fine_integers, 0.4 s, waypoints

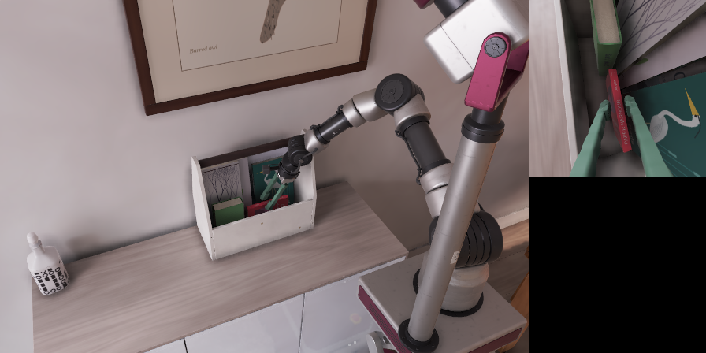R 678 242 123, 24 32 -92, 96 2 27, 26. Camera -354 688 1178, 71 -30 -64, -39 -92 0
67799,24162,12333,-20729,-22188,-6338,2641

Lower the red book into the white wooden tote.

65558,24013,19333,-20725,-22255,-6389,4940
